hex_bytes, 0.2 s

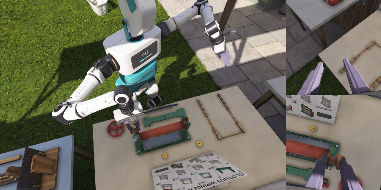R -108 706 244, 7 97 -23, -94 -1 -33, 30. L 486 670 660, 58 79 -20, -32 0 -95, 49. Base. Camera 1017, -8 84 54, 100 9 0

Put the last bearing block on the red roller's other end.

7B77EE89D7E48328E2D778008008008008008009D9800800800
